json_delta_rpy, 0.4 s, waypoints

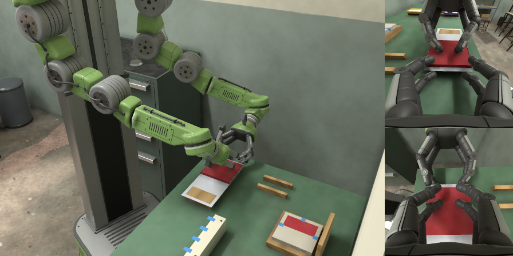R 490 179 862, -25 67 -70, 94 35 0, 27, tips 18 -21 147, 18 21 147, -18 21 146, -18 -21 147. L 472 224 842, 33 -87 -38, -93 -36 0, 63, tips 18 45 147, 18 -35 146, -18 -34 146, -18 36 146. Base. Camera 1236 -529 1633, -67 51 -53, 62 79 -2

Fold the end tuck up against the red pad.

{"right": {"position": {"x": -1.0, "y": -0.6, "z": -3.9}, "rotation": {"roll": -0.5, "pitch": 0.2, "yaw": 0.0}, "thumb": {"thumb_x": 0.0, "thumb_y": 0.2, "thumb_z": 0.2}, "index": {"index_x": 0.0, "index_y": -0.1, "index_z": 0.1}, "middle": {"middle_x": 0.0, "middle_y": 0.4, "middle_z": 0.1}, "ring": {"ring_x": 0.0, "ring_y": -0.8, "ring_z": 0.4}}, "left": {"position": {"x": 2.2, "y": -3.9, "z": 7.3}, "rotation": {"roll": 0.6, "pitch": 0.3, "yaw": 0.0}, "grip": 0.61, "thumb": {"thumb_x": 0.0, "thumb_y": 2.0, "thumb_z": 0.0}, "index": {"index_x": 0.0, "index_y": -11.9, "index_z": 0.9}, "middle": {"middle_x": 0.0, "middle_y": -11.4, "middle_z": 1.0}, "ring": {"ring_x": 0.0, "ring_y": 16.2, "ring_z": 0.6}}}
